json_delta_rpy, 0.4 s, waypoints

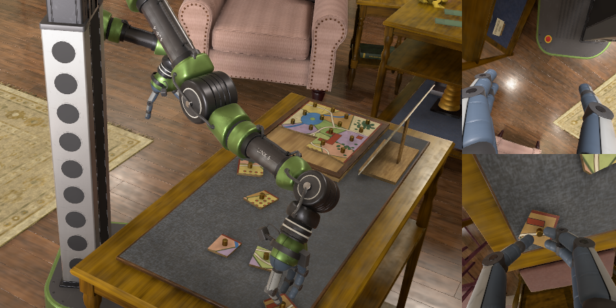R 473 -733 849, 0 1 -100, 64 77 1, 15, tips 0 -17 146, 12 16 147, -12 16 146. L 128 219 739, 16 0 -99, -99 0 -16, 126, tips 0 75 145, 12 -74 147, -12 -74 147. Base. Camera 345 -1796 1826, 0 85 -52, 100 4 6

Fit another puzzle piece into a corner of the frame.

{"right": {"position": {"x": -0.7, "y": -1.3, "z": -8.7}, "rotation": {"roll": -0.3, "pitch": -0.1, "yaw": -0.3}, "thumb": {"thumb_x": 0.0, "thumb_y": 0.3, "thumb_z": 0.0}, "index": {"index_x": 0.0, "index_y": -0.1, "index_z": 0.0}, "middle": {"middle_x": 0.0, "middle_y": 0.1, "middle_z": 0.0}}, "left": {"position": {"x": 0.0, "y": 0.5, "z": -0.1}, "rotation": {"roll": -0.1, "pitch": 0.0, "yaw": 0.0}}, "base": {"forward": 0.0, "left": 0.1, "turn_left": 0.0}}
